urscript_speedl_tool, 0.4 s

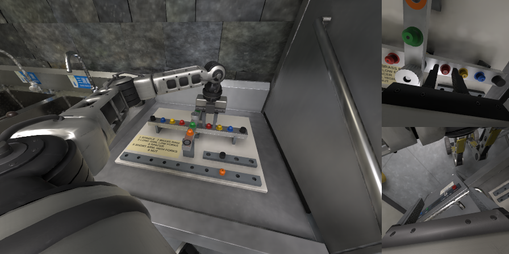R 324 117 -136, 0 100 0, -77 0 64, 110. L 77 324 436, 1 100 0, 98 -1 -21, 32. Base. Head 40 38. Camera 413, 0 62 79, 100 0 0

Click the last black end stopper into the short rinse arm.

speedl(in_tool([0.000, 0.000, 0.000, 0.00, 0.00, 0.00]), a=5) # right
rq_move(0) # right
speedl(in_tool([-0.032, 0.017, -0.065, 0.00, 0.00, 0.00]), a=5) # left
rq_move(167) # left
set_base([0.000, 0.000, 0.000])
set_head([0.00, 0.00])
